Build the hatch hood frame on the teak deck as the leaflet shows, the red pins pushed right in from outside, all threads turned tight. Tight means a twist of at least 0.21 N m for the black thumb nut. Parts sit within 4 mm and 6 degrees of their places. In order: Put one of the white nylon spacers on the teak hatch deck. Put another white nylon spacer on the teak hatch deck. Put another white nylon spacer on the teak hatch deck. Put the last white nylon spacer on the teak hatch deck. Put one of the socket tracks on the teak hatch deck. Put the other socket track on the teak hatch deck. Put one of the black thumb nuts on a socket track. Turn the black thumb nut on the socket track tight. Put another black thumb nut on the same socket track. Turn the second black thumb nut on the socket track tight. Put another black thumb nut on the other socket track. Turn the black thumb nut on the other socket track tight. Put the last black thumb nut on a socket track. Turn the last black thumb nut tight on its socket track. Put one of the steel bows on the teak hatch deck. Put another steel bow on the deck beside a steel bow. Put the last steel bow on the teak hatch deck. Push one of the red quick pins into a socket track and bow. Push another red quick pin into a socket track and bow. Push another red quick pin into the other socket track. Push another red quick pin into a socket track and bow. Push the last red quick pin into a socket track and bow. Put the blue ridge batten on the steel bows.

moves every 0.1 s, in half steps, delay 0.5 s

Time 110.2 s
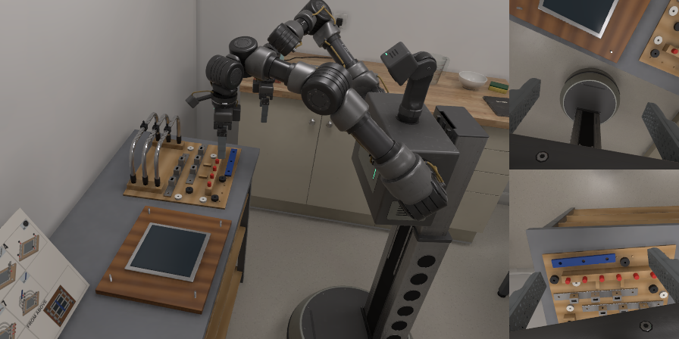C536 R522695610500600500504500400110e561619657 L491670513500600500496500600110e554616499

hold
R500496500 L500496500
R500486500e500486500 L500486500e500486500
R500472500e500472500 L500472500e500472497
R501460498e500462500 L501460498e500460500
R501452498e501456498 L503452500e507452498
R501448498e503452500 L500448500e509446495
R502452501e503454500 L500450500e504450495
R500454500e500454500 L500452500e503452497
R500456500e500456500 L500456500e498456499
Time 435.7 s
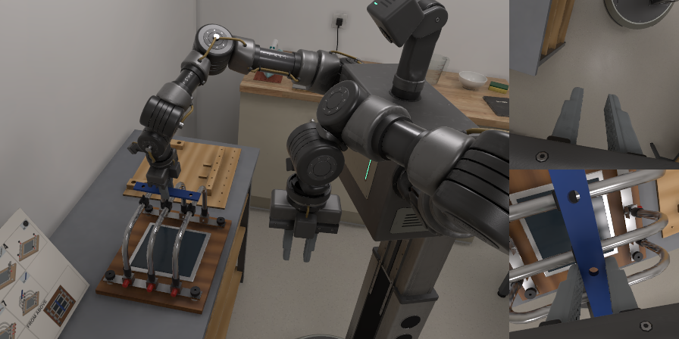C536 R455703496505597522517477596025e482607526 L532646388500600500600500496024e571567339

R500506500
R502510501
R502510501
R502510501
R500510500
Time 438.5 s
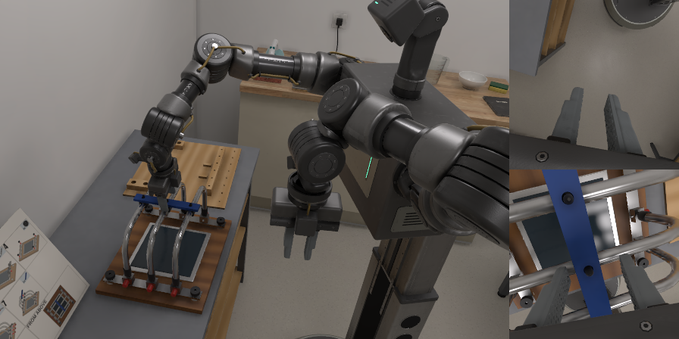C536 R455710496504597522516477596054e481612525 L532645389500600500600500495024e571567339

R551422470492500501500e518432515
R545432470492500501500
R536448475
R525464482496500499500e517460498
R516478490e515466494
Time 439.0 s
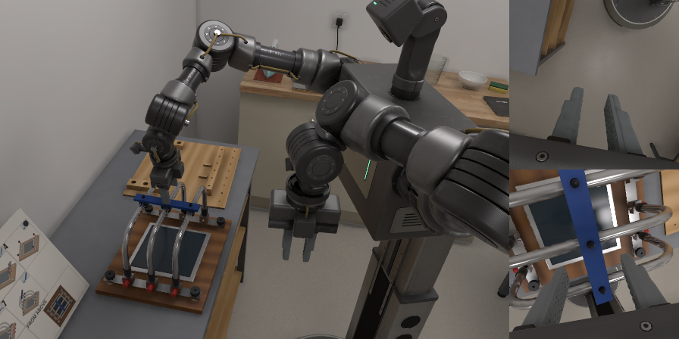C536 R460696491503598519516481597056e484597527 L532645388500600500600500496024e571567339

Re508482496
hold
hold
hold
hold
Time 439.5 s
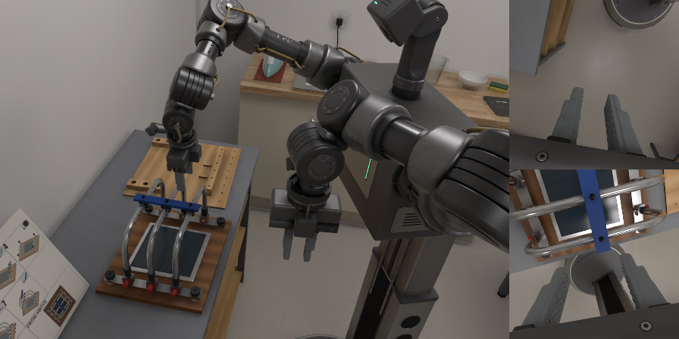C536 R469681485502599514516486598056e488586528 L532646388500600500600500496024e571567339

hold
hold
hold
hold
R500500500
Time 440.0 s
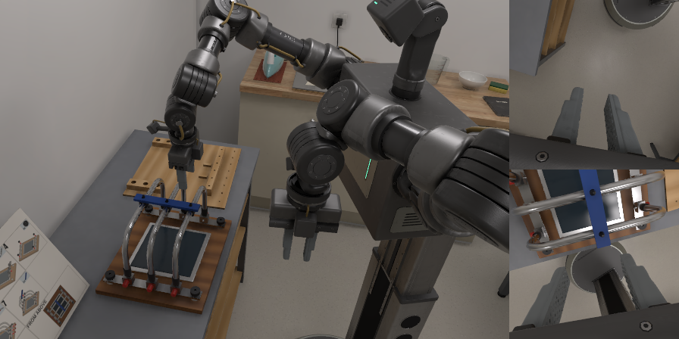C536 R470680485503599513516486598056e488585528 L532645388500600500600500496024e571567339

hold
hold
hold
hold
hold
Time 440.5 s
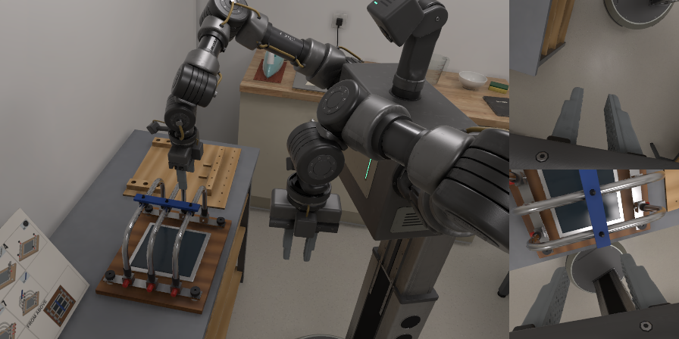C536 R470680485503599513516486598056e488585528 L532645388500600500600500496024e571567339

hold
hold
hold
hold
hold
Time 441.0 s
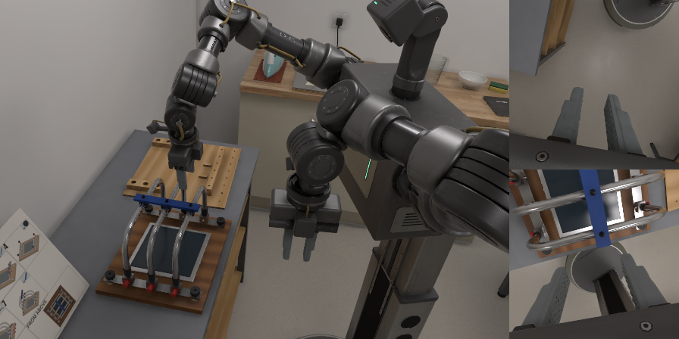C536 R470680485503599513516486598056e488585528 L532645388500600500600500496024e571567339

done
